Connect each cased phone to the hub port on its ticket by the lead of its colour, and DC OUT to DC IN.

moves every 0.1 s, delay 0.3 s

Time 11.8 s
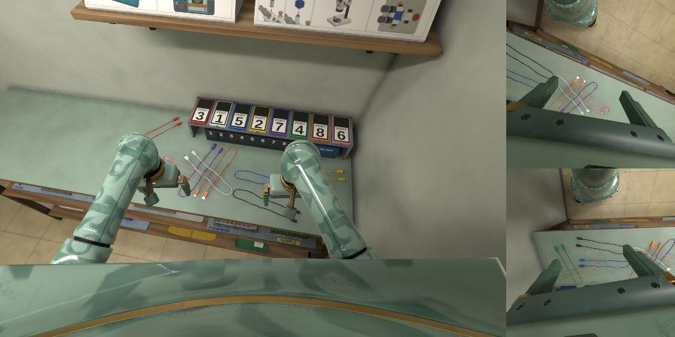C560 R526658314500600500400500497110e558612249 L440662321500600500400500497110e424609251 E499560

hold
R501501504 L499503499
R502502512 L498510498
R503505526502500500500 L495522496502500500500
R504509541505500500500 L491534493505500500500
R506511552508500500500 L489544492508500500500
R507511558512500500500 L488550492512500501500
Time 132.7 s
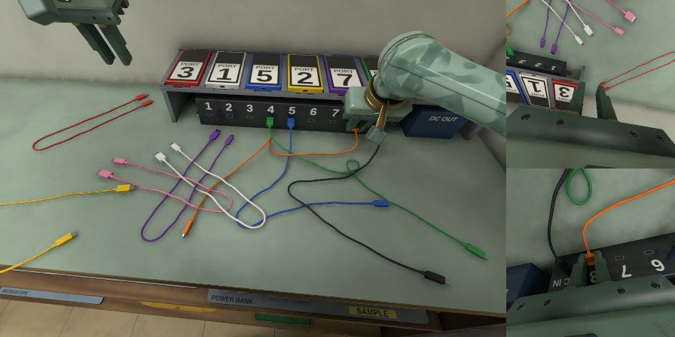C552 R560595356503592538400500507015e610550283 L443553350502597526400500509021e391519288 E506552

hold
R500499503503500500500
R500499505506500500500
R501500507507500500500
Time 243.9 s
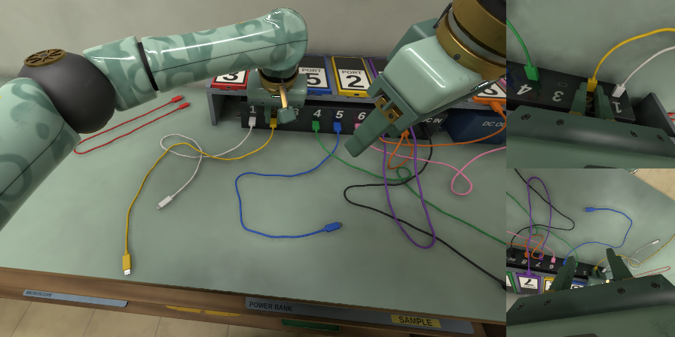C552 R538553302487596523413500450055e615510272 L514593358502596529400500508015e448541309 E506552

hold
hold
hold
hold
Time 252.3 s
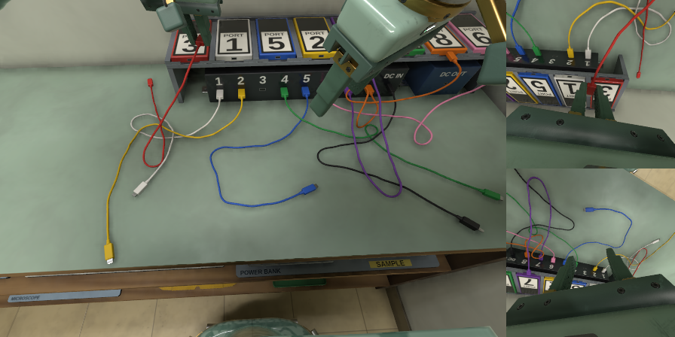C558 R528551308484596521421500438055e608508290 L484560354502592540400499507015e421525298 E497557

L535539497500495500500
L525543501
L517543504
L509537505
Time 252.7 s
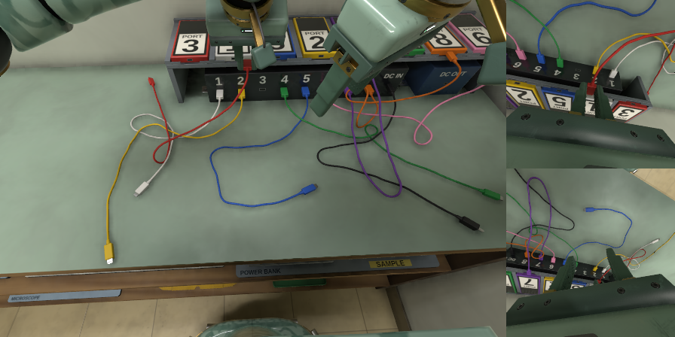C557 R528551308484596521421500438055e608508290 L503573350497592540400499494015e437528301 E497557

L503528505
L501517504
L500509502
hold
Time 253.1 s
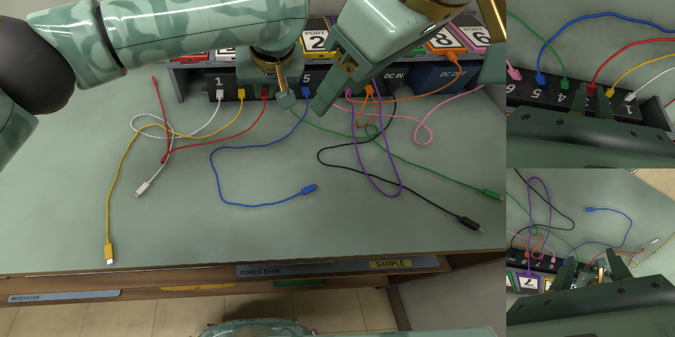C558 R528551308484596521421500438055e608508290 L508589352497592540400499494015e443538302 E497557

L499501499
hold
hold
L500499500
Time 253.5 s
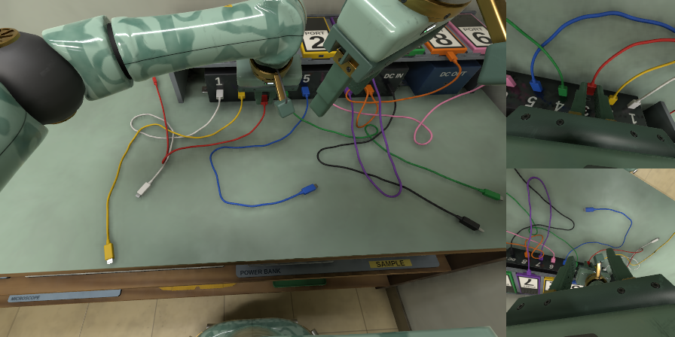C558 R528551308484596521421500438055e608508290 L508592353497592540400500494015e443540302 E497557

hold
hold
hold
hold
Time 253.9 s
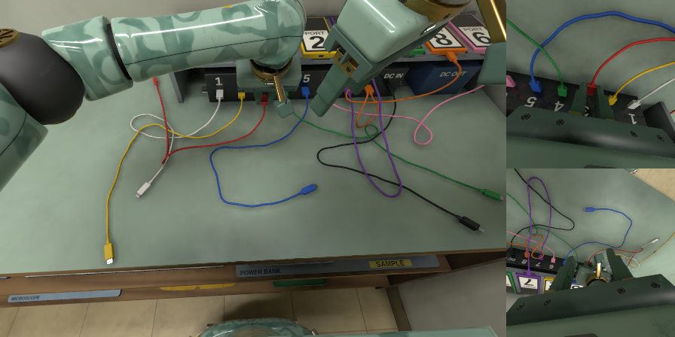C558 R528551308484596521421500438055e608508290 L508592353497592540400500494015e443540302 E497557

hold
hold
hold
hold
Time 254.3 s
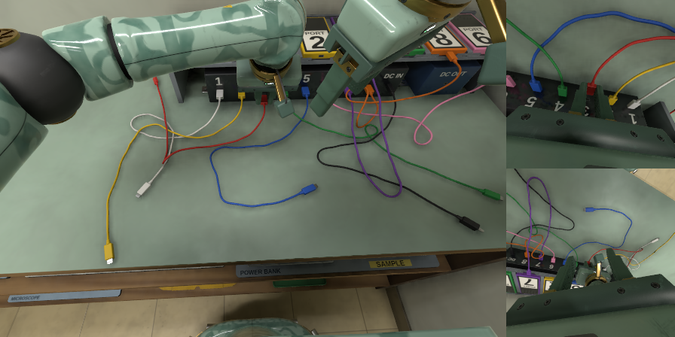C558 R528551308484596521421500438055e608508290 L508592353497592540400500494015e443540302 E497557

hold
hold
hold
hold
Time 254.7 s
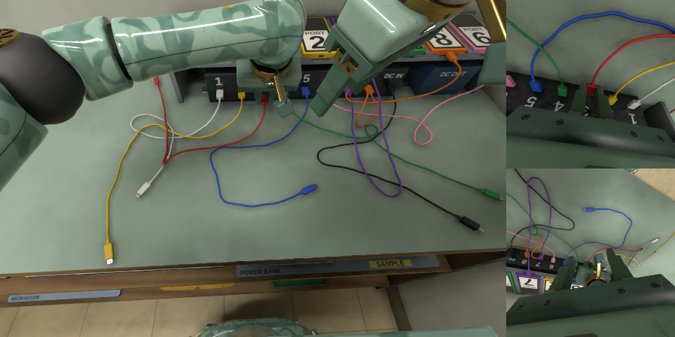C558 R528551308484596521421500438055e608508290 L508592353497592540400500494015e443540302 E497557

hold
hold
hold
hold
